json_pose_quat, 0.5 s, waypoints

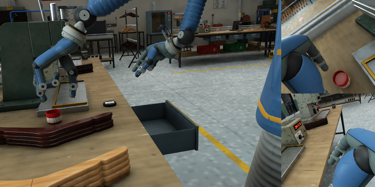R 781 -7 311, 56 44 -71, 65 -76 5, 51, tips 27 22 198, 26 127 199, 11 70 120, -18 64 106. L 848 472 305, -3 -2 -100, -71 -71 3, 51, tips 26 -22 198, 26 -128 200, 10 -70 120, -19 -65 107. Camera 86 1095 563, 50 -82 -28, -86 -51 -5
{"right": {"position": [0.781, -0.007, 0.311], "rotation": [0.112, -0.862, -0.331, -0.366], "gripper": 0.051, "thumb": [0.027, 0.022, 0.198], "index": [0.026, 0.127, 0.199], "middle": [0.011, 0.070, 0.120], "ring": [-0.018, 0.064, 0.106]}, "left": {"position": [0.848, 0.472, 0.305], "rotation": [0.013, 0.924, -0.382, -0.009], "gripper": 0.051, "thumb": [0.026, -0.022, 0.198], "index": [0.026, -0.128, 0.200], "middle": [0.010, -0.070, 0.120], "ring": [-0.019, -0.065, 0.107]}}

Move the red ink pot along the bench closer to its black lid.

{"right": {"position": [0.793, 0.003, 0.294], "rotation": [0.129, -0.861, -0.270, -0.410], "index": [0.026, 0.128, 0.199]}, "left": {"position": [0.875, 0.476, 0.271], "rotation": [0.002, 0.940, -0.342, 0.000], "gripper": 0.052, "ring": [-0.018, -0.065, 0.107]}}
